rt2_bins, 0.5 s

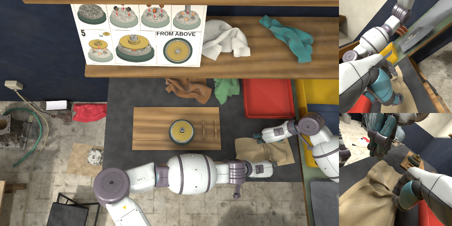R 723 -43 19, 0 2 -100, -30 95 2, 3, tips 21 50 150, 30 72 153, 6 75 153. L 576 -4 88, 20 -16 -97, -25 95 -21, 62, tips 21 -17 153, 30 -99 154, 6 -99 154. Base. Camera 458 383 1209, 25 5 -97, 19 -98 0

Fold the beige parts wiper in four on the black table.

0 129 128 139 129 113 126 255 128 128 128 128 128 128 128 128 128 128 121 127 140 116 128 118 128 128 128 128 126 128 128 127 128 128 128 128
